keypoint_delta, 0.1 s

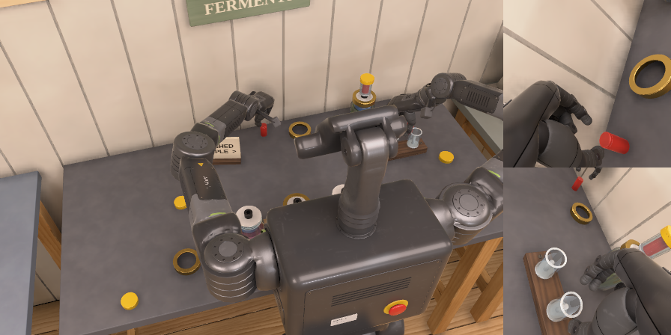R 383 1022 1044, 0 100 0, -84 0 54, 46, tips 15 16 124, 24 77 125, 6 77 125, -10 40 66, -21 39 59. L -14 1061 1153, -7 96 27, -53 19 -82, 18, tips 15 -23 124, 16 -69 126, 7 -43 74, -10 -40 66, -21 -39 59. Base. Camera 1134, -4 75 66, 100 5 0

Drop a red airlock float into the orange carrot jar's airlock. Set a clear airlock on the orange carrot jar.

R501504499504501501496500504t500499500i500500500m500500500r500500500l500500500 L500500500498501496502499504t500500500i500500500m500500500r500500499l501501499 B500500500
